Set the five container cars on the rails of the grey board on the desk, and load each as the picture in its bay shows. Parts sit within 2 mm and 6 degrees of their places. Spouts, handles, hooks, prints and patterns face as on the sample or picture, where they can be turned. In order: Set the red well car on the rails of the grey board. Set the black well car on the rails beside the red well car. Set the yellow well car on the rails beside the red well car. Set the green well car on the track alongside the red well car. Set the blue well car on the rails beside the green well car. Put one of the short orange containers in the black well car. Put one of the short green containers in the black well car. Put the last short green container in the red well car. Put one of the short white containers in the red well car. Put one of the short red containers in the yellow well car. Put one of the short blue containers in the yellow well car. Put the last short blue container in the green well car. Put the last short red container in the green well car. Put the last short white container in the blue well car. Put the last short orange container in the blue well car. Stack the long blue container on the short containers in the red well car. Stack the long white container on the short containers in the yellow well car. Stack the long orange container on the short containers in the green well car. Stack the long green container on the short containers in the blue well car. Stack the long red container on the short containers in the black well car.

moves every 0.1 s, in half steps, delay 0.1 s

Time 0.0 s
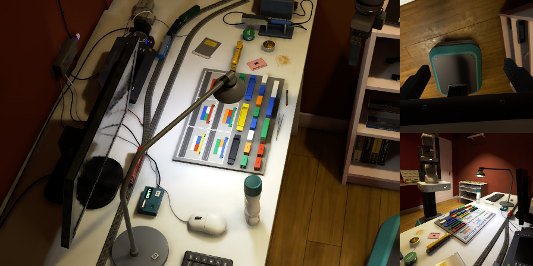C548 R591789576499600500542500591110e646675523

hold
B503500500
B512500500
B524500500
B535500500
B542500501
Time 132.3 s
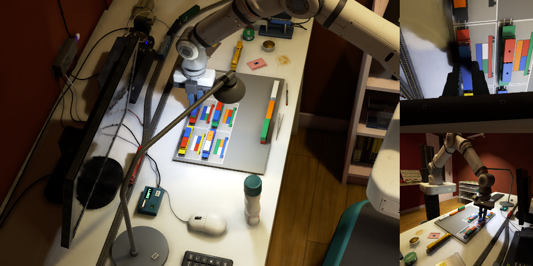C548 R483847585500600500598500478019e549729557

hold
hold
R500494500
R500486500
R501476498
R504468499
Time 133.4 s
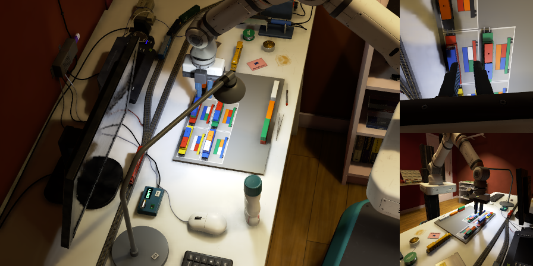C548 R492839588499600500598501478021e555720557

R599500531496500501500
R602502530
R603508533
R604516531498500499500
R602524530496500501500
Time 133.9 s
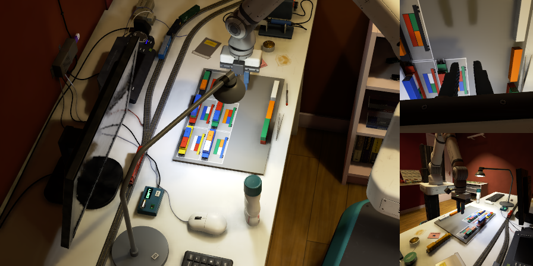C548 R518840596498600498598501478021e567709564

R596526528
R586528527498500499500
R567526520
R546520513498500499500
R525512506
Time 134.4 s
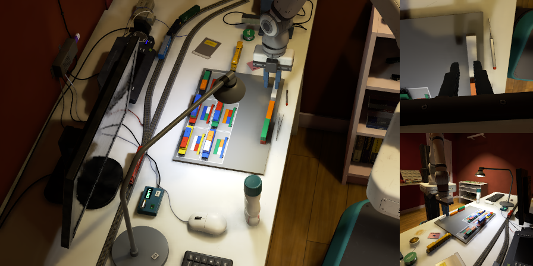C548 R541847603498600495598501478021e576708574

R509504503
hold
hold
hold
R500500500
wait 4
R498500499
hold
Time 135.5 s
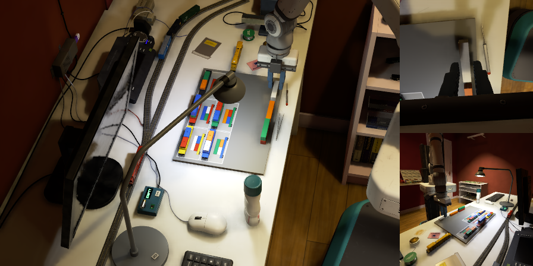C548 R542848603498600495597501478021e577708574

hold
hold
R500510500
R499518502
R499520502
R500516500
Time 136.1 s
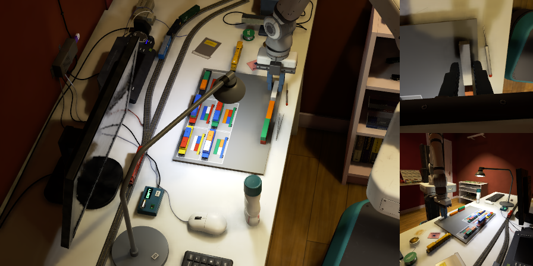C548 R542850603498600495598501478021e576709575

hold
hold
hold
R500500500500500500497
R500500500500500500497
hold
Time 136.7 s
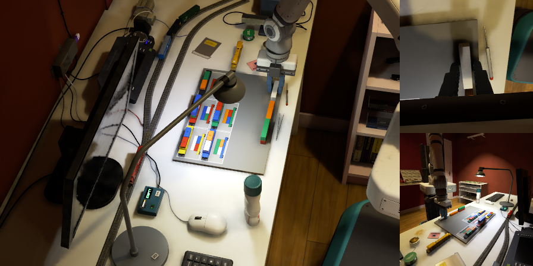C548 R542852603498600495598500478019e575711576

R500498500500500500497
R500500500500500500497
R499500502500500500497
R500500500500500500497
hold
R500500500500500500497
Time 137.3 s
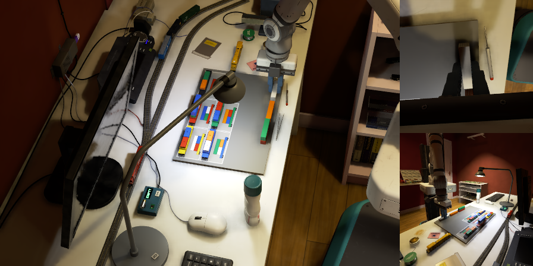C548 R542852603498600495598500478014e575711576

R500500500500500500497
R500494500500500500497
R502482501500500500497
R497466497500500500497
R489454490500500500497
R470452477500500500497
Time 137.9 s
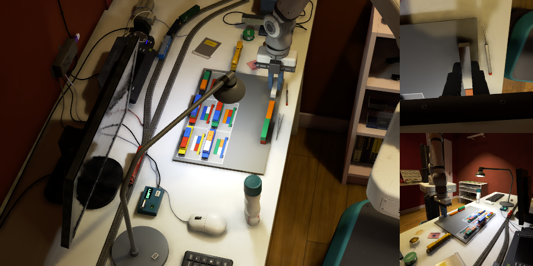C548 R541846602498600495597501478014e577707573

R451460464500500500497
R432474452500500500497
R418490443500500500497
R412498437500500500497
R410500436500500500497
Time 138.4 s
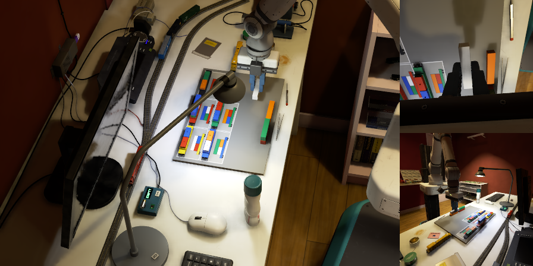C548 R523840590498600495597500478014e570706563

R412500437500500500497
R412500437500500500497
R412500437499500502497
R409498438499500502497
R411502438499500502497
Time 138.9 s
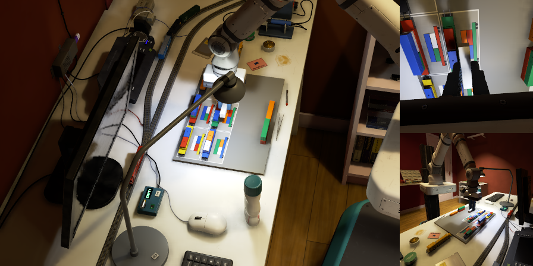C548 R499840573498600495597500478014e558712552

R411506438500500500497
R417512440500500500497
R424516445499500502497
R441518457499500502497
R461514472500500500497
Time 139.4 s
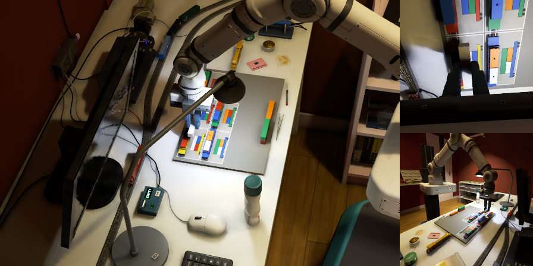C548 R479843559498600495597500478014e548723544

R479510487500500500497
R491504495499500502497
R498500499499500502497
R502498501499500502497
R502500501500500500497
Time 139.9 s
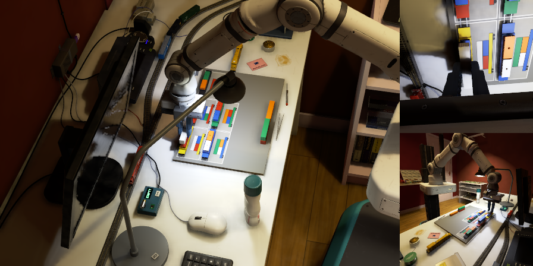C548 R476844557498600495597501478014e546726543

R502500501500500500497
R500500500500500500497
R500498500500500500497
R500498500500500500497
R500500500500500500497
R500500500500500500497
R501504498500500500497
R501508498500500500497
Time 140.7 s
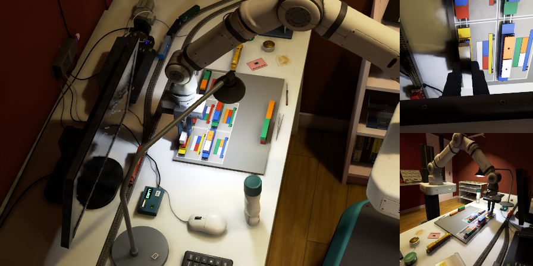C548 R476845557498600495597501477014e546726543

R503510499500500500497
R500508500500500500497
R501506498500500500497
R501504498500500500497
R501502498500500500497
